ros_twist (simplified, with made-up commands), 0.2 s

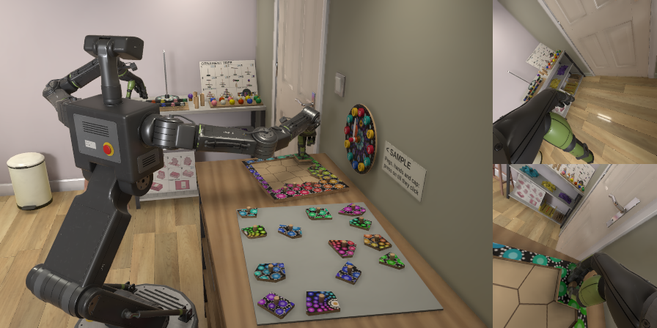R 611 -461 50, -1 0 -100, 91 42 -1, 7, tips 15 36 124, 24 57 125, 6 59 125, -10 42 59, -22 40 54. L 413 269 234, 0 0 -100, -100 0 0, 96, tips 15 12 123, 21 -106 124, 4 -106 125, -13 -107 122, -28 -104 102. Base. Camera -999 -1101 748, 80 45 -40, 49 -87 0

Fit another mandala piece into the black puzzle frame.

right_twist: {linear: {x: 0.000, y: 0.007, z: -0.020}, angular: {x: 0.00, y: 0.00, z: 0.00}}
right_gripper: {position: 0.000}
right_thumb: {thumb_x: 0.000, thumb_y: 0.000, thumb_z: 0.000}
right_index: {index_x: 0.000, index_y: 0.000, index_z: 0.000}
right_middle: {middle_x: 0.000, middle_y: 0.000, middle_z: 0.000}
right_ring: {ring_x: 0.000, ring_y: 0.000, ring_z: 0.000}
right_little: {little_x: 0.000, little_y: 0.000, little_z: 0.000}
left_twist: {linear: {x: 0.000, y: 0.000, z: 0.000}, angular: {x: 0.00, y: 0.00, z: 0.00}}
left_gripper: {position: 0.096}
left_thumb: {thumb_x: 0.000, thumb_y: 0.000, thumb_z: 0.000}
left_index: {index_x: 0.000, index_y: 0.000, index_z: 0.000}
left_middle: {middle_x: 0.000, middle_y: 0.000, middle_z: 0.000}
left_ring: {ring_x: 0.000, ring_y: 0.000, ring_z: 0.000}
left_little: {little_x: 0.000, little_y: 0.000, little_z: 0.000}
cmd_vel: {linear: {x: 0.000, y: 0.000}, angular: {z: 0.00}}
